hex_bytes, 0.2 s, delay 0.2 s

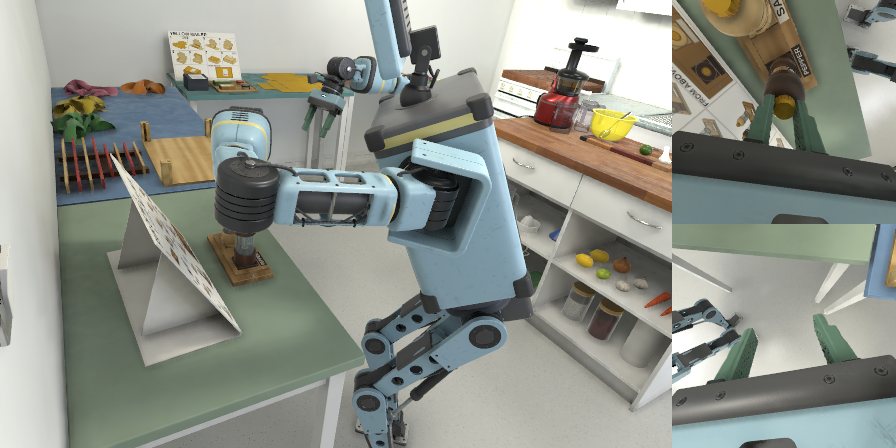R -22 437 1375, -32 87 -37, -75 0 66, 66. L -161 506 937, 0 100 0, 98 0 -19, 23. Base. Camera 678, 5 49 87, 99 -11 0

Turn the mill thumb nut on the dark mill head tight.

80080080080080080066C8008008007FA7FFDA1FFF800800800
